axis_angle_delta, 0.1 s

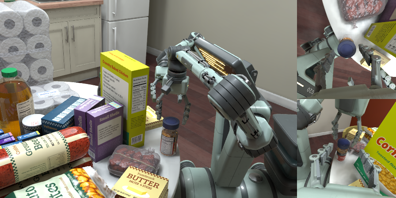R 353 -26 183, 0 93 -36, 100 0 0, 86. L 340 67 153, 0 0 -100, 95 -31 0, 80. Camera 485 997 700, -5 -89 -45, -100 3 6

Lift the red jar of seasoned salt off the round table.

right position: 0.0 0.0 0.0
left position: 0.0 0.0 -0.9; rotation: -0.07 -0.71 0.70 0.1
